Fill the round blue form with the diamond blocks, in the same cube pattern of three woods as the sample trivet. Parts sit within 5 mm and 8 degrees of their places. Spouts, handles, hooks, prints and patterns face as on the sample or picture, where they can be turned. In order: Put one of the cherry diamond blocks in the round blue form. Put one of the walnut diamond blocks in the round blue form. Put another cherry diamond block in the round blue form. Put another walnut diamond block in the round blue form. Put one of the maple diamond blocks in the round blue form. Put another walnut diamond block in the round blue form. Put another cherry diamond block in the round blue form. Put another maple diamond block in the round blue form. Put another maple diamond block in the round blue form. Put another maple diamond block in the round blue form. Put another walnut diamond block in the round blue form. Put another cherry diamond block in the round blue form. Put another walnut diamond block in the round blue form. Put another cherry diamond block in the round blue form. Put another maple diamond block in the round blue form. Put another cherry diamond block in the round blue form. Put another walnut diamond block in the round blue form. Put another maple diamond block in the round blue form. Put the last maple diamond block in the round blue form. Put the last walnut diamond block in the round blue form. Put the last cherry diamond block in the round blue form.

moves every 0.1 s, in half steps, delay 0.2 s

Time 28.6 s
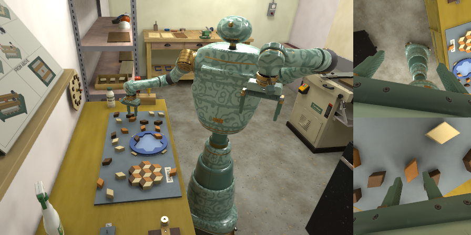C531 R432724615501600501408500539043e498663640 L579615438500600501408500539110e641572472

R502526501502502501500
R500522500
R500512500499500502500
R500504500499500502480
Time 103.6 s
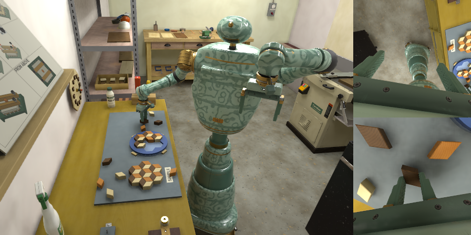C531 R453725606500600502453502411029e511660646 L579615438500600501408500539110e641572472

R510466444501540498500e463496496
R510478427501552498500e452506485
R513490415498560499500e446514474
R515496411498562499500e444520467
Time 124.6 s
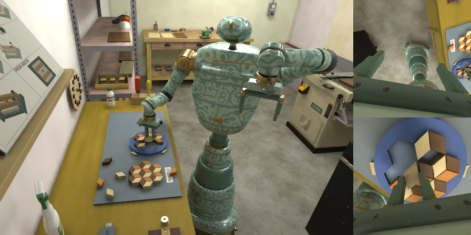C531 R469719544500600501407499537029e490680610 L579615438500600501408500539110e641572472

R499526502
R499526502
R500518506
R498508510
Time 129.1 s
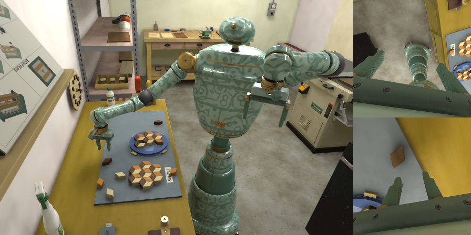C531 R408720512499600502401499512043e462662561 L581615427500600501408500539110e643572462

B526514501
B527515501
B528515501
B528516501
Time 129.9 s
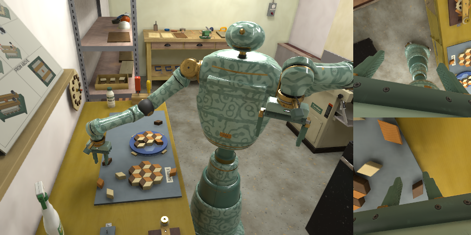C531 R412720485499600502401499511043e465662534 L585615401500600501408500538110e646572436

B524514501
B522513501
B520511501
B518510501
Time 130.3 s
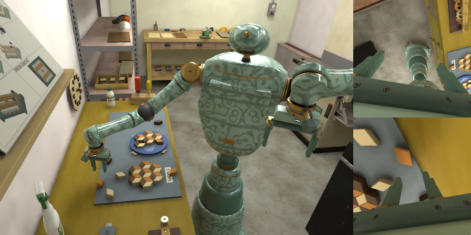C531 R413720472499600502401499511043e467662521 L586615388500600501408500538110e648572424

B516508501
B513507500
B509505500
B506504500
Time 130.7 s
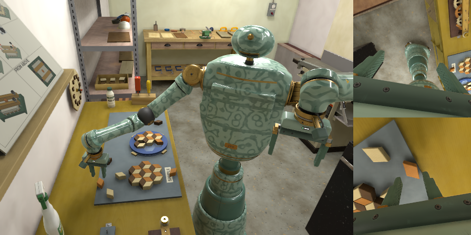C531 R415720463499600502401499511043e468662511 L588616380500600501407500538110e649572415

hold
hold
hold
hold
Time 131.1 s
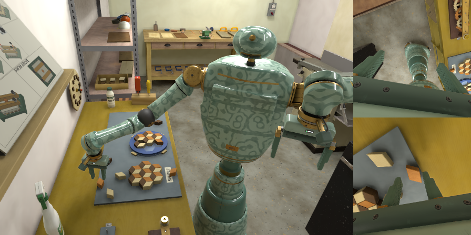C531 R415720460499600502401499511043e468662508 L588616377500600501407500538110e650572412

hold
R501502503
R500516511
R499530519500498500500
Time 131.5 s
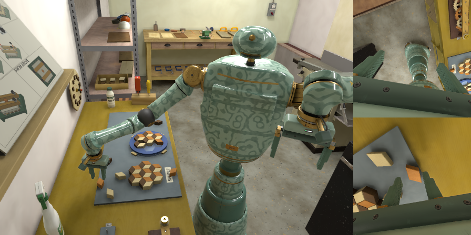C531 R415720460499600502401499511043e468662508 L588615377500600501407500538110e650572412

R500532517
R500526511500498500500
R500522504
R500516500
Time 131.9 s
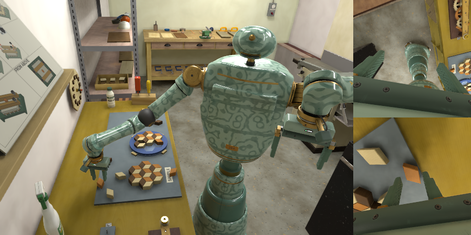C531 R415726463500600502400499510043e469663510 L588615377500600501407500538110e650572412

R500510500
R500506500500500500480
hold
R501500498
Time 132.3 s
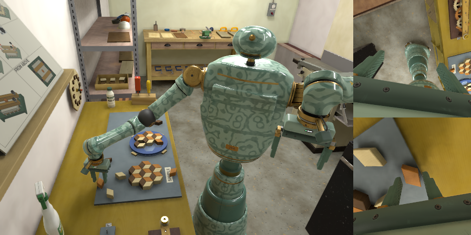C531 R415730464500600502400499509041e469664509 L588615377500600501407500538110e650572412

hold
R501500498500500500492
hold
hold
R501472503
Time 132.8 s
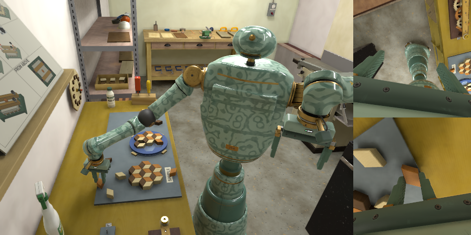C531 R415730463500600502400500509029e469663509 L588615377500600501407500538110e650572412

R504444506
R511440520500494500500
R519450538500490500500
R527460561501484498500
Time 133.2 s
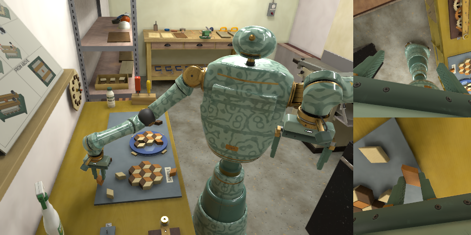C531 R415722464499600502400499509029e469664511 L588615377500600501407500538110e650572412

R537470578501478498500
R544484589501476498500
R547494592501476498500e528512600
R549498593501474498500e537508595
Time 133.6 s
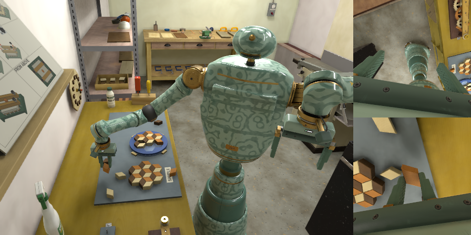C531 R422715477499600501400499496029e471667527 L588615377500600501407500538110e650572412

R549500593501474498500e543504591
R548500595503474499500e549502587
R548502595503474499500e556502581
R549502593501474498500e562500577
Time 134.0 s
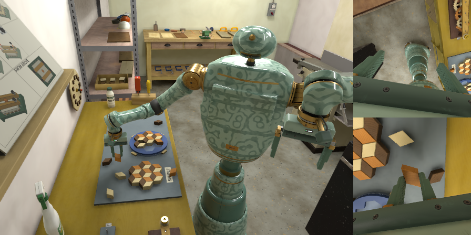C531 R432714497499600501403499477029e478669548 L588615377500600501407500538110e650572412

R549500593501474498500e568498571
R548500595502474501500e573496564
R546502594502474501500e578494558
R547502592500474500500e579494549
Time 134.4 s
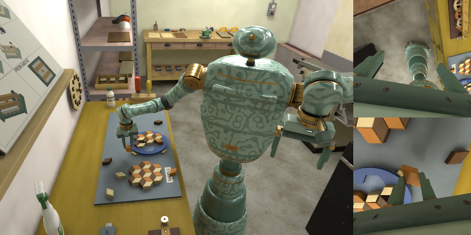C531 R443714517500600501409500459029e492669564 L588615377500600501407500538110e650572412

R545504587501476498500e579494541
R537508573503480499500
R528512554502486501500
R518514535502492501500
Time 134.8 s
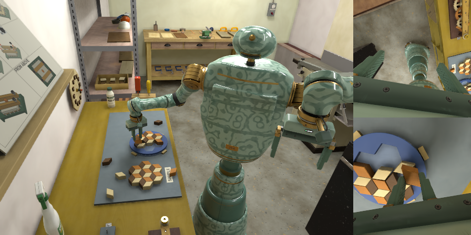C531 R452715536500600501418501443029e510668575 L588615377500600501407500538110e650572412

R510516519500496500500
R504510506501498498500
hold
R500500500
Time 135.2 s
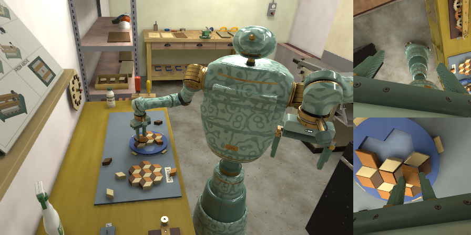C531 R456718543500600502422501438029e518668577 L588615377500600501407500538110e650572412

hold
hold
R499502502
R499506502499500502500
R500510500
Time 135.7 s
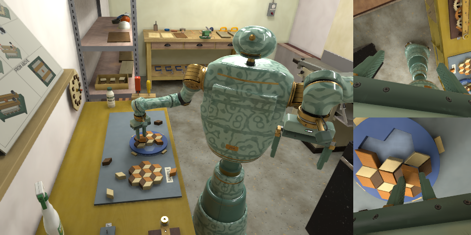C531 R456718543500600502422502438029e518668577 L588615377500600501407500538110e650572412

R500510500
R500510500
R500512500e505510489
R500512500e505510489
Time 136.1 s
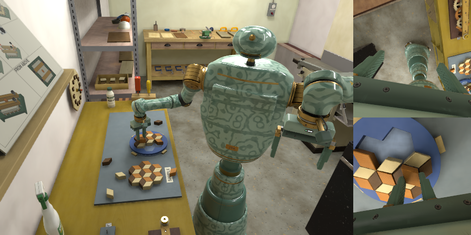C531 R456720543499600502422501438029e519669576 L588615377500600501407500538110e650572412

R500510500e503508493
R500510500
R500510500
R500508500
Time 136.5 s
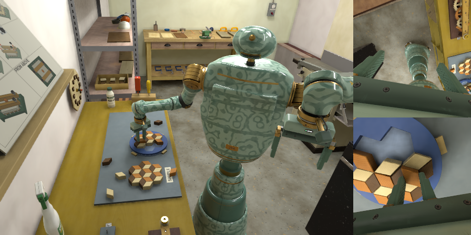C531 R456723543499600502422501438029e520671575 L588616377500600501407500538110e650572412

R500506500
R499504502
R499504502
hold
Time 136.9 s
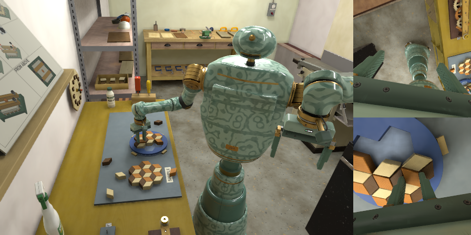C531 R456725543499600502422501438029e520672574 L588615377500600501407500538110e650572412

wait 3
R502498501
hold
R500500500500500500510
R500500500500500500506
hold
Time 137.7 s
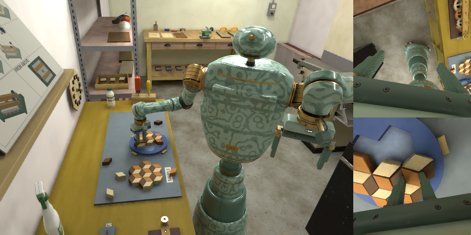C531 R456725543499600502422501438029e521672574 L588615377500600501407500538110e650572412

hold
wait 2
R500484500
R497468497500502500508
R483474482500510500500
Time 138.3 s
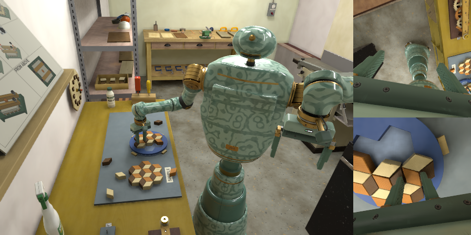C531 R456725543499600502422501438035e520672574 L588615377500600501407500538110e650572412

R466488467500522500500e454506481
R444496447498536499500e433514464
R429498430498544499500e414514452
R421498423500548500500e407510441
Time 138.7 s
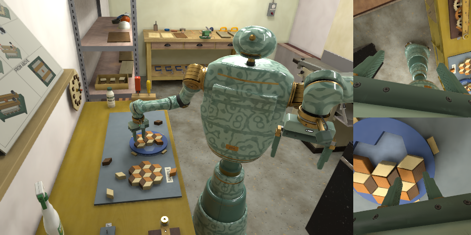C531 R452720539499600502417501445043e514671574 L588615378500600501407500538110e650572412

R419496422500550500500e411506432
R419496422500552500500e416502425
R419498422499552502500e422498421
R421506423499550502500e432494416
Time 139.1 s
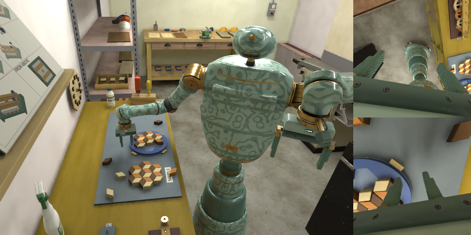C531 R435720523500600502403501477043e495673561 L588615377500600501407500538110e650572412

R427514429499546502500
R445516445499536502500
R463512463499524502500
R482506482499512502500
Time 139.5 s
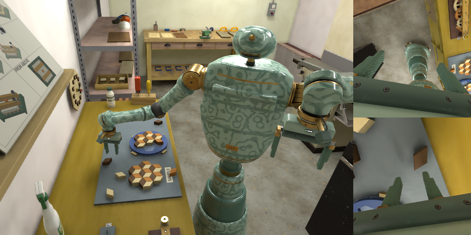C531 R418722507501600502401500514043e480672543 L588615377500600501407500538110e650572412

R496502494
hold
hold
R500512500
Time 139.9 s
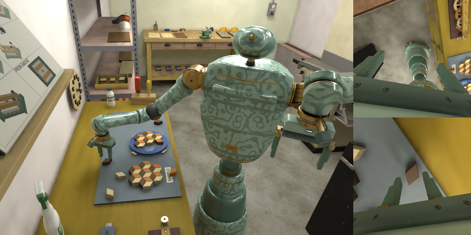C531 R413724502500600502403500526043e476670537 L588615377500600501407500538110e650572412

R499524502
R501526503
R502520501
R502514501
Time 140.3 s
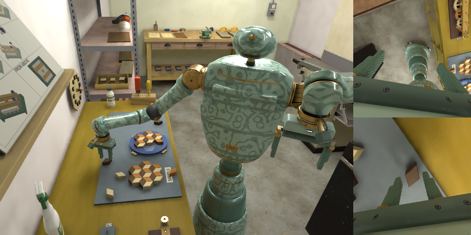C531 R413726502500600502403499525043e476671536 L588615377500600501407500538110e650572412

R500506500499500502480
hold
R501500498
hold
